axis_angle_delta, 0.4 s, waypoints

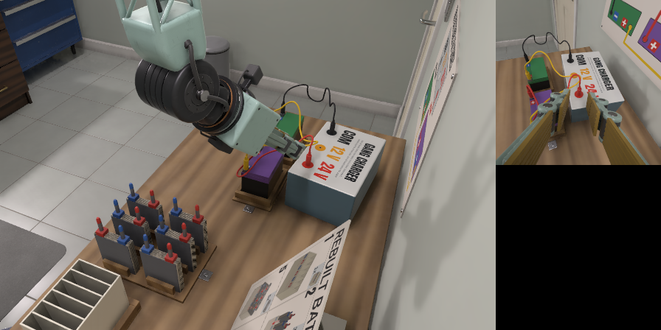R 505 -611 215, 68 -29 -67, -43 -90 -4, 35. Base. Camera -142 -784 715, 71 28 -64, 38 -92 2

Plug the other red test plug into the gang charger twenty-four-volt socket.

position: -4.5 1.9 4.9; rotation: 0.30 0.95 0.09 14.1
base: 0.0 0.0 0.0
